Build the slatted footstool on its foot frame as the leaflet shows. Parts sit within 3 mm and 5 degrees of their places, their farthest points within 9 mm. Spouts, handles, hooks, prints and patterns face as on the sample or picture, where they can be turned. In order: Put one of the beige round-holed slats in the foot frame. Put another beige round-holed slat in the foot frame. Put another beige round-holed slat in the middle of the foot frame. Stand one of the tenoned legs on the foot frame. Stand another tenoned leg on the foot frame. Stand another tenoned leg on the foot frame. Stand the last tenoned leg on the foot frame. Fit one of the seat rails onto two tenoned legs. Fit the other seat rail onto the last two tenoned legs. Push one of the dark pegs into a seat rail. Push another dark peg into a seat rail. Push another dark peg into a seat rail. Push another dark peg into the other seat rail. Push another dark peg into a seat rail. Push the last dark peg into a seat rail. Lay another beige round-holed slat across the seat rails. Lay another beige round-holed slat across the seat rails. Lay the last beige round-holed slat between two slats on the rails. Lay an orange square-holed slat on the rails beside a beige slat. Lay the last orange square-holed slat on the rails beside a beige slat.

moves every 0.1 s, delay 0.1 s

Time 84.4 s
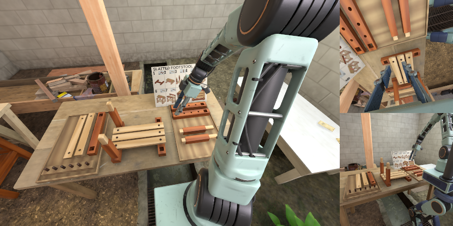C549 R513630373459591494515500401039e540513307

R549524505499500514500
R549526503498500514500
R549527502498500514500
R547528501498500514500
R547530500498500514500
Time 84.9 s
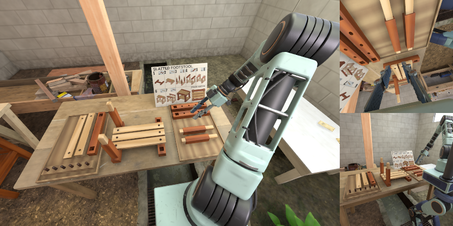C549 R540643375436576491515501401039e564530320

R545533499498501512500
R541533498499501510500
R531530498500500506500
R520526498500500503500
R510520499
